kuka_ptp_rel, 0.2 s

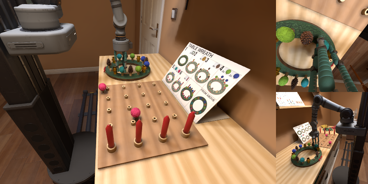R joints -90 88 57 111 -3 13 26, 402 168 74, 0 0 -100, -46 -89 0, 43. Torso joints 886. Base. Camera 309 -669 457, 20 80 -56, 97 -23 3

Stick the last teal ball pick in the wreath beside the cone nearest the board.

PTP_REL {A1 -0.04, A2 0.08, A3 0.06, A4 0.03, A5 0.16, A6 -0.14, A7 -0.12}
GRIP(54.2)
